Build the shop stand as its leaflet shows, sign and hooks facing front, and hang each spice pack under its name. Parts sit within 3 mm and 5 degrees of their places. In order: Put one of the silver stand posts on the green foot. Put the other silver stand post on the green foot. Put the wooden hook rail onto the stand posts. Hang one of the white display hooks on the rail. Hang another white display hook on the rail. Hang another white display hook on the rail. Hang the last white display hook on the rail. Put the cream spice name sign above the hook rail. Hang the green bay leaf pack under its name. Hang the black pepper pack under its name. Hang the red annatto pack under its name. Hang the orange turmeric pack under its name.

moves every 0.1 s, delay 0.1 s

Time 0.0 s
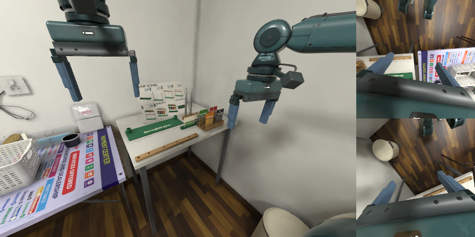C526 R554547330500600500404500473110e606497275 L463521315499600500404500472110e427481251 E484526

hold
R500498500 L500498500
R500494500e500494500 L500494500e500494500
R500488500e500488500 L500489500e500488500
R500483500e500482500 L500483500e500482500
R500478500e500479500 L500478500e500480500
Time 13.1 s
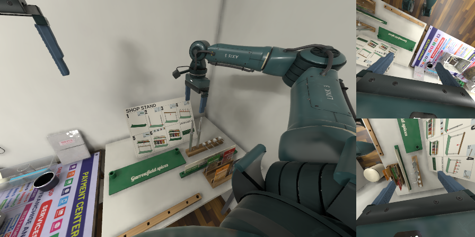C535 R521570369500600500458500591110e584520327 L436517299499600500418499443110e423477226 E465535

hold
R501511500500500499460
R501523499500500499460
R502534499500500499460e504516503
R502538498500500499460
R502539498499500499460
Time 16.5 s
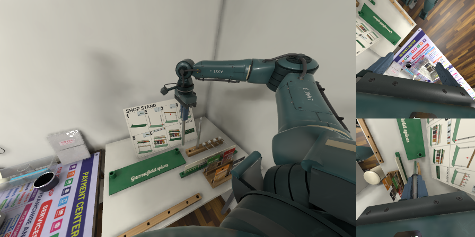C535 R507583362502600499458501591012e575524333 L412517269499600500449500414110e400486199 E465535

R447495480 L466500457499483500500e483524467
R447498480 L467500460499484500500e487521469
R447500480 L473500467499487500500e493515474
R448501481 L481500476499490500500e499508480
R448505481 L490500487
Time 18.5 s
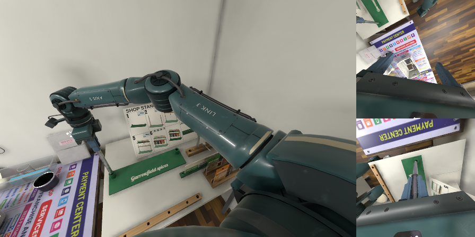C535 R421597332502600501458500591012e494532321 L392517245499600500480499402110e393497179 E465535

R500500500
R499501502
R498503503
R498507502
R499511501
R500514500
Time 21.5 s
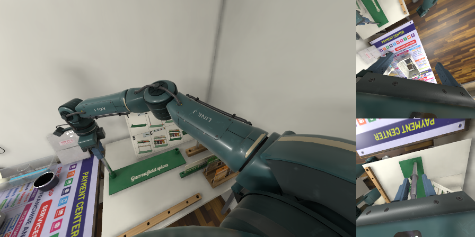C535 R420607332502600501458500591034e492538320 L392517245499600500480499402110e393497179 E465535

R516467507
R523466509
R533470513
R544477517e544474521
R551484519e550478521
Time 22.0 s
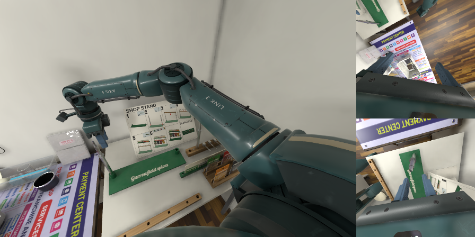C535 R430593336502600501458500591034e503527327 L392517245499600500480499402110e393497179 E465535

R554489519
R554494519
R554496519
R554498519
R555499520
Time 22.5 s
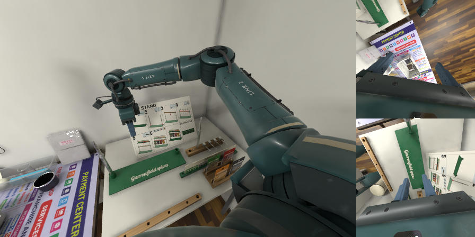C535 R458588346502600500458500591034e530520337 L392517245499600500480499402110e393497179 E465535

R555500520
R554501520e550502499
R554501520500500500500e549503496
R554501520e548506494
R554500520e546508492
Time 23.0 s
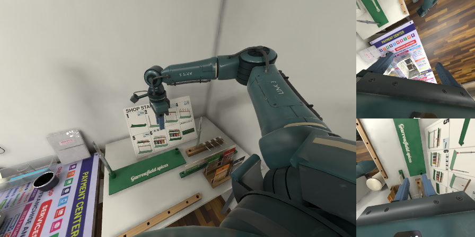C535 R486588356502600500458501591034e557521338 L392517245499600500480499402110e393497179 E465535

R554500520e543511490
R554500520e542511487
R554500521e538512486
R553499521e535512485
R551498520e531512485
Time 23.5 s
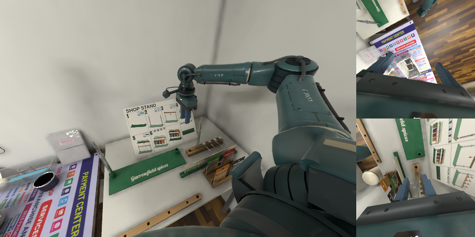C535 R514588366501600499458501591034e580526332 L392517245499600500480499402110e393497179 E465535

R542498516e524509487
R531499512
R516499507
R505500503
L500500500
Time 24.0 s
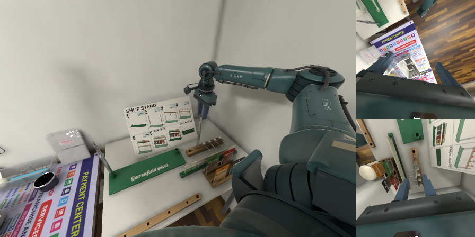C535 R533587373501600499458502591034e591531326 L392517245499600500480499402110e393497179 E465535

hold
R500501500
R500509499
R500518498
R500527498
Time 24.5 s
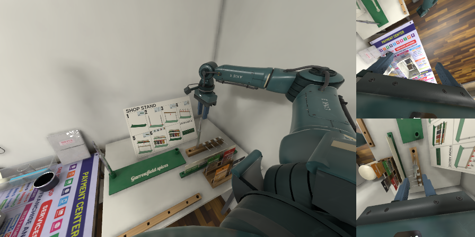C535 R533588373502600499458502591034e591531326 L392517245499600500480499402110e393497179 E465535

R500531499
R500532500
R500530501
R500525500
R500519500
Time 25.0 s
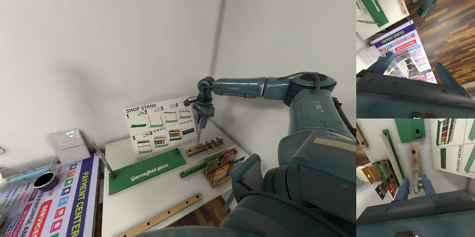C535 R533604372502600499458502591034e590535327 L392517245499600500480499402110e393497179 E465535

R500510500
hold
hold
R500500500500501500466
hold
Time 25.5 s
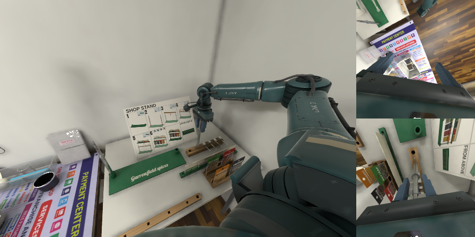C535 R533609372502600499458502591034e590536328 L392517245499600500480499402110e393497179 E465535

hold
hold
hold
hold
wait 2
R500488500
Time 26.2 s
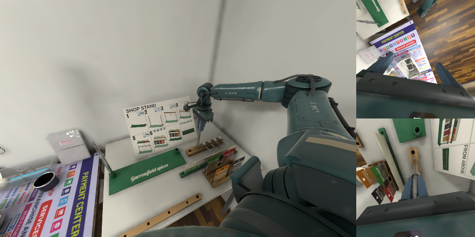C535 R533609372502600499459502591012e590536328 L392517245499600500480499402110e393497179 E465535

R500476500
R500467500
R499467499
R493472499
R485480498
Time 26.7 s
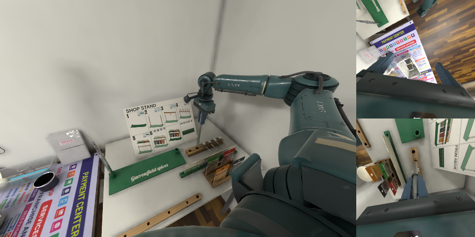C535 R533596372502600499459502591012e591534327 L392517245499600500480499402110e393497179 E465535

R471485496
R458488494
R450494493
R449501493501500500500
R456508493
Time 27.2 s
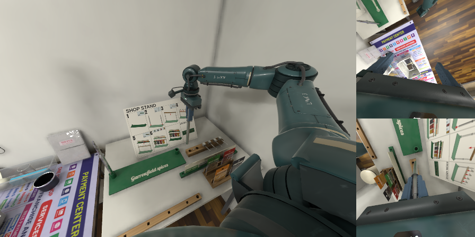C535 R514590370502600499459502591012e580529332 L392517245499600500480499402110e393497179 E465535

R465512495
R480516497
R492516499
R499511500
hold
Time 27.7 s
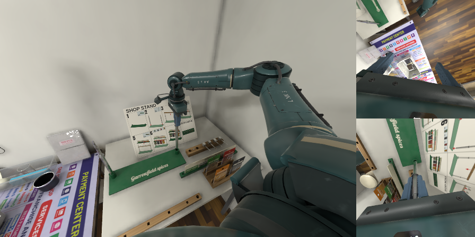C535 R502597368502600500459501591012e568530337 L392517245499600500480499402110e393497179 E465535

hold
hold
R500505499
R500511499
R501516499
R500517500e498503501
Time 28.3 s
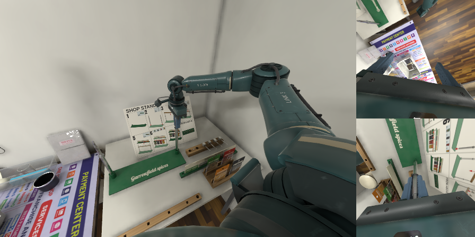C535 R502600368502600500459501591012e568531337 L392517245499600500480499402110e393497179 E465535

R500518500e498503501
R500516500e496504502
R500510500
hold
R500500500
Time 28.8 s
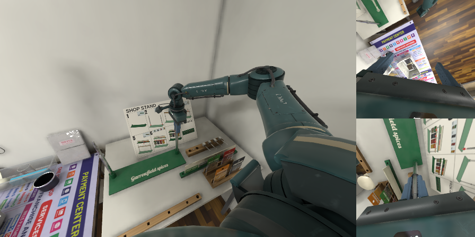C535 R502608368502600500459501591012e567533338 L392517245499600500480499402110e393497179 E465535

hold
R500501500500500500522
hold
hold
hold
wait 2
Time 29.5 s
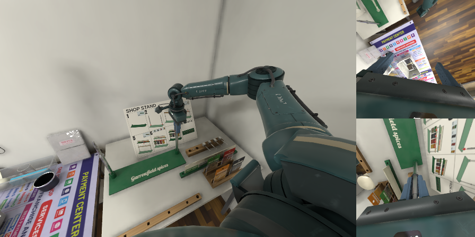C535 R502608368503600500459501591019e567533338 L392517245499600500480499402110e393497179 E465535

hold
hold
hold
hold
hold
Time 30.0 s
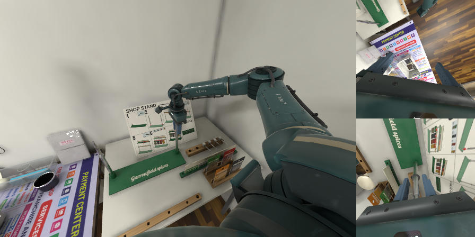C535 R502608368503600500459501591034e567533338 L392517245499600500480499402110e393497179 E465535

hold
hold
R504489502
R509478504500500500507
R514471504
R519472501
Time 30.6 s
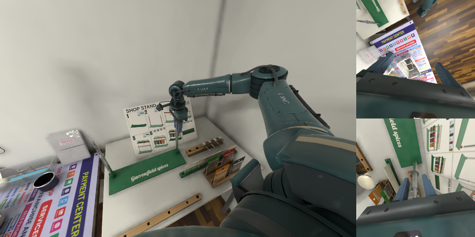C535 R504604369502600500459501591034e569532337 L392517245499600500480499402110e393497179 E465535

R526479493
R532488482
R529501468
R521511457
R509519452e522506488
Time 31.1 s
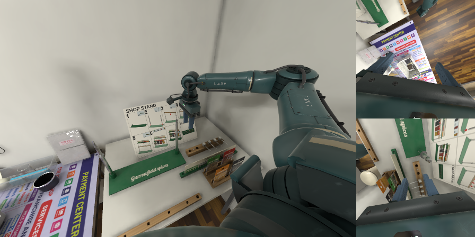C535 R516595362502600500459501591041e583532331 L392517245499600500480499402110e393497179 E465535

R499523451
R491525452
R486526453499500500500
R482525455
R479525455
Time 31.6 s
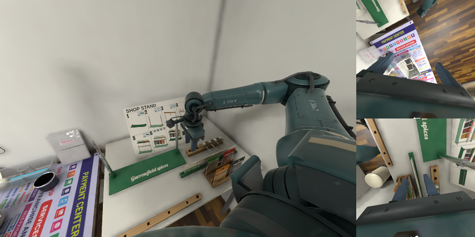C535 R516607338502600501459500591041e587535329 L392517245499600500480499402110e393497179 E465535

R476525456
R475524457e458501519
R474524458499500501500e453503518
R473524459
R472524459
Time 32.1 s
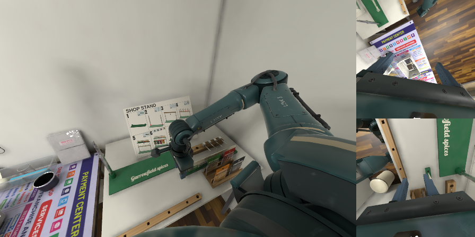C535 R503619315502600501458500591041e568536338 L392517245499600500480499402110e393497179 E465535

R472524459
R472523460
R473522463
R477517470e455518495
R483513478e467513494
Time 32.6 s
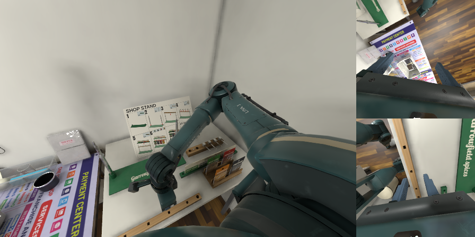C535 R489632295502600501458500591041e538547342 L392517245499600500480499402110e393497179 E465535

R492507488e484506497
hold
R500500500
hold
R499502500
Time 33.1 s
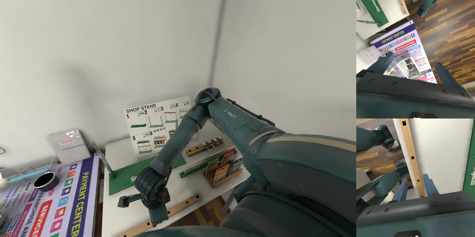C535 R484636289501600501458499591041e529550340 L392517245499600500480499402110e393497179 E465535

R500512501
R500523501
R500532500
R499534500
R499529500
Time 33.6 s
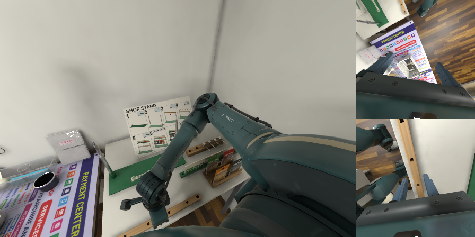C535 R484644289501600501458499591041e528556339 L392517245499600500480499402110e393497179 E465535

R500521500
R500511501
hold
hold
R500500500500500500460
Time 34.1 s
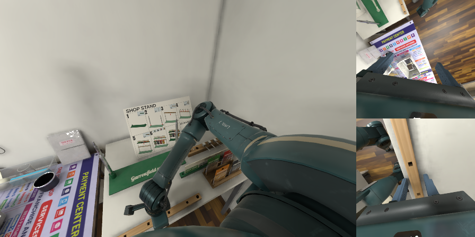C535 R484653289501600501458499591041e527562338 L392517245499600500480499402110e393497179 E465535

hold
hold
hold
hold
hold
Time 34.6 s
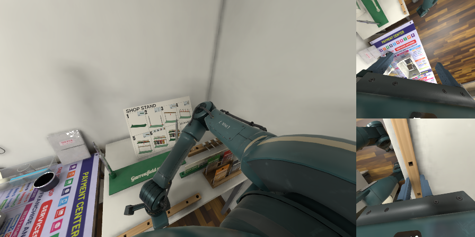C535 R484653289501600501458499591023e527562338 L392517245499600500480499402110e393497179 E465535

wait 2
R500487500e498489502
R499474500
R497462505
R496456511501500500500
R494451518502500501500
R493450522502500501500
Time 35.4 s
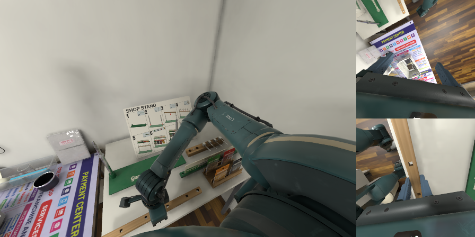C535 R483639291501600502458499591023e529551340 L392517245499600500480499402110e393497179 E465535

R491449524502500500500e515463502
R490450525502500500500e516464501
R490451527503500501500e517466499
R490452529503500501500
R489453531503500501500
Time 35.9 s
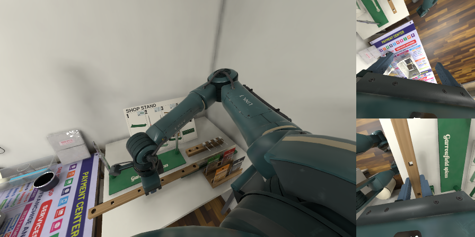C535 R479613304499600505458495591023e538533341 L392517245499600500480499402110e393497179 E465535

R487454532503500501500
R486456534503500501500
R486458536502500501500
R485461539502500501500
R484465542503500501500e500487496
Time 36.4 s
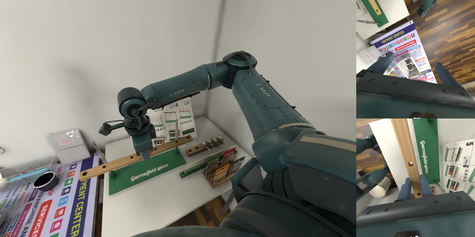C535 R472589321498600509458490590023e544523339 L392517245499600500480499402110e393497179 E465535

R482471546503500501500e495490497
R481479548503500502500e492497499
R483493546e489504501
R485507540502500501500e487507501
R490518526
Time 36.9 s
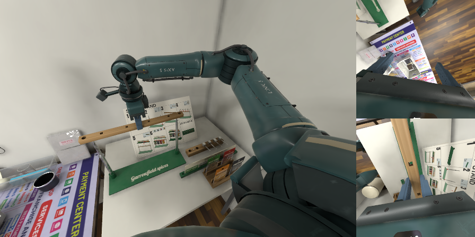C535 R463577344496599513458487590023e541520338 L392517245499600500480499402110e393497179 E465535

R495521511
R499514502
R500505500
hold
hold
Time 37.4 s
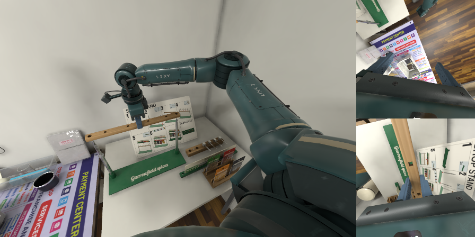C535 R461583351495599514459485590023e538524339 L392517245499600500480499402110e393497179 E465535

R500506498
R500512497
R501516497
R501516499
R501517499
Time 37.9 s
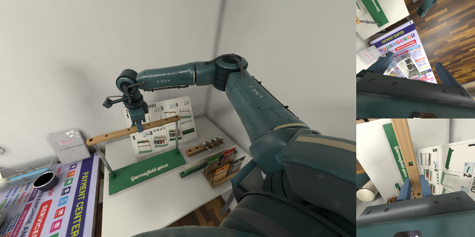C535 R461588350496599514459485590023e538525339 L392517245499600500480499402110e393497179 E465535

R500516498
R500510499
hold
hold
R500501500497500499500
